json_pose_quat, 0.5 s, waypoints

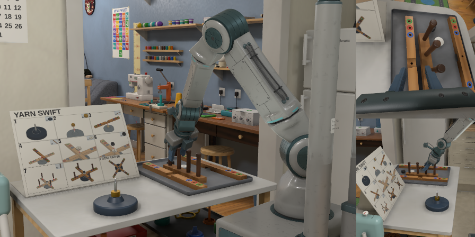R 588 -4 941, 54 -24 -81, -9 -97 23, 41. Camera -580 978 1310, 75 -64 -15, -64 -76 1
{"arm": {"position": [0.588, -0.004, 0.941], "rotation": [0.124, 0.951, -0.010, 0.284], "gripper": 0.041}}

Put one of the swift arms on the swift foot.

{"arm": {"position": [0.594, -0.006, 0.870], "rotation": [0.125, 0.957, -0.011, 0.260]}}
